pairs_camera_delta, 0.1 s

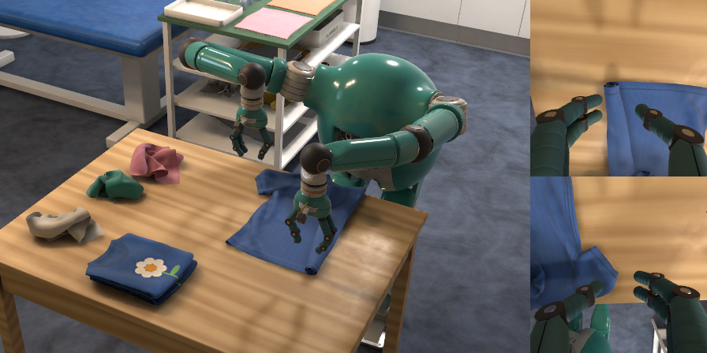R -38 -69 2094, -2 84 54, -89 -26 37, 40, tips 0 -29 146, 12 28 147, -12 27 147. L 107 156 1789, -3 84 55, -89 -27 37, 43, tips 0 31 146, 12 -29 147, -12 -29 147. Base. Camera 1978, 2 -84 -55

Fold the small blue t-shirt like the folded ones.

R: grip=+1 thumb thumb_x=+0 thumb_y=+0 thumb_z=+0 index index_x=+0 index_y=+0 index_z=+0 middle middle_x=+0 middle_y=+0 middle_z=+0 | L: position x=+6 y=+9 z=+7 rotation rx=-0.1 ry=+1.9 rz=+0.7 grip=+1 thumb thumb_x=+0 thumb_y=-1 thumb_z=+0 index index_x=+0 index_y=+1 index_z=+0 middle middle_x=+0 middle_y=+1 middle_z=+0
